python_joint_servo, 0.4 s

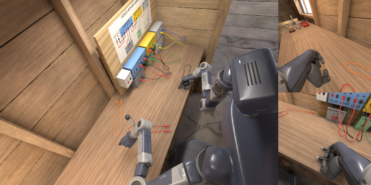R joints 47 14 24 89 39 -109 -54, 320 -413 9, -2 43 -90, 100 5 0, 1, tips 18 34 106, 19 57 108, 7 43 65, -10 41 58, -21 40 52. L joints 36 74 -100 97 31 -95 146, 554 197 114, 42 -13 -90, -30 -95 0, 10, tips 18 -29 106, 17 -65 108, 7 -43 74, -10 -40 66, -21 -39 59. Torso joints 635. Base. Camera 201 355 1047, 37 -46 -81, -89 -44 -16
right.servo_j([0.828, 0.244, 0.420, 1.552, 0.685, -1.896, -0.942])
right.gripper.move(0.001)
right.move_thumb(0.018, 0.034, 0.106)
right.move_index(0.019, 0.057, 0.108)
right.move_middle(0.007, 0.043, 0.065)
right.move_ring(-0.010, 0.041, 0.058)
right.move_little(-0.021, 0.040, 0.052)
left.servo_j([0.628, 1.297, -1.742, 1.695, 0.537, -1.665, 2.543])
left.gripper.move(0.010)
left.move_thumb(0.018, -0.029, 0.106)
left.move_index(0.017, -0.065, 0.108)
left.move_middle(0.007, -0.043, 0.074)
left.move_ring(-0.010, -0.040, 0.066)
left.move_little(-0.021, -0.039, 0.059)
torso.move(0.635)
base.move(0.000, 0.000, 0.000)

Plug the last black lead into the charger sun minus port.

right.servo_j([0.779, 0.255, 0.450, 1.768, 0.757, -1.921, -0.677])
right.gripper.move(0.000)
right.move_thumb(0.019, 0.038, 0.104)
right.move_index(0.019, 0.052, 0.105)
right.move_middle(0.007, 0.044, 0.063)
right.move_ring(-0.011, 0.042, 0.057)
right.move_little(-0.022, 0.042, 0.050)
left.servo_j([0.629, 1.297, -1.742, 1.695, 0.536, -1.664, 2.543])
left.move_middle(0.007, -0.044, 0.075)
left.move_ring(-0.010, -0.040, 0.065)
